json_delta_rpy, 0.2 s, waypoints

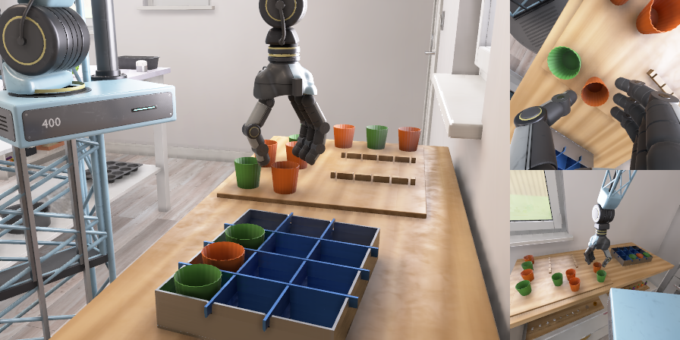R 457 279 90, 1 2 -100, 40 92 2, 65, tips 0 -45 176, 30 43 178, 0 43 178, -30 42 178. Camera 1111 -466 356, -67 68 -29, 71 70 0

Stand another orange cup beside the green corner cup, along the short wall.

{"arm": {"position": {"x": 1.0, "y": -0.5, "z": -16.6}, "rotation": {"roll": 0.1, "pitch": -0.1, "yaw": 0.0}, "grip": 0.31, "thumb": {"thumb_x": 0.0, "thumb_y": 7.0, "thumb_z": 0.0}, "index": {"index_x": 0.0, "index_y": -7.1, "index_z": 0.0}, "middle": {"middle_x": 0.0, "middle_y": -9.8, "middle_z": 0.0}, "ring": {"ring_x": 0.0, "ring_y": -6.5, "ring_z": 0.0}}}
